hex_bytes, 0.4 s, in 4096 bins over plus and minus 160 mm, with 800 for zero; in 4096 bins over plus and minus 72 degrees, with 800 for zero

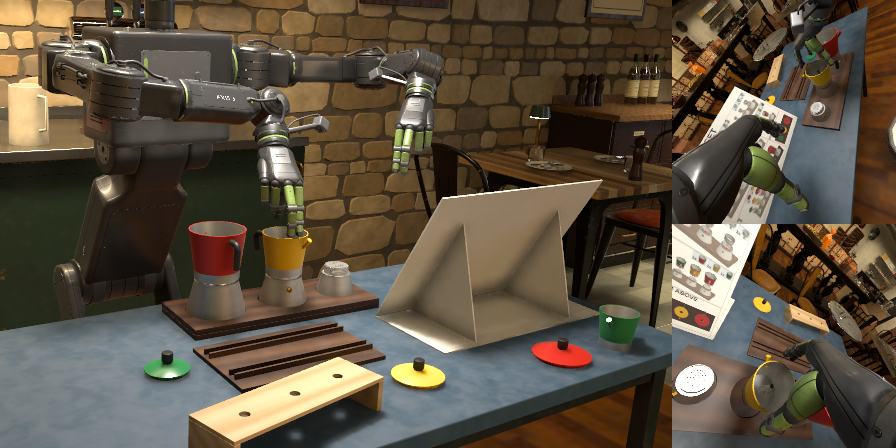R -69 396 1494, 0 100 -1, 32 -1 -95, 96, tips 15 -12 123, 23 104 125, 6 107 125, -10 42 58, -22 41 54. L 161 316 1727, 0 100 0, 20 0 98, 96, tips 16 11 123, 23 -105 124, 6 -105 126, -10 -40 66, -22 -39 60. Base. Camera 567, 2 26 97, 100 -6 0

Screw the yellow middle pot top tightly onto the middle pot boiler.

7F27F17EC8017FA2FE0007FF8188098008008008027D08028027F18387FF7F881F8037FA7FF800800800000800800800800800800800800800800800800800800800800800800
